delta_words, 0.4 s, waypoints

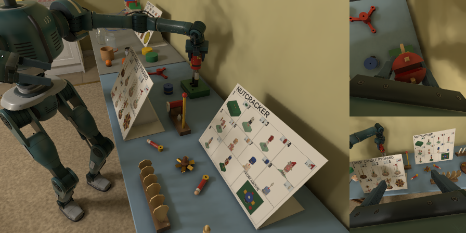R -379 319 610, 84 41 35, 40 -6 -91, 110. L 117 509 1147, 6 87 49, 99 0 -13, 57. Base. Camera 1474, 0 62 79, 100 0 0

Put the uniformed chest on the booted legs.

R right 0 L right 2 down 10 away 12 tipaway 0 close 13 B500500500
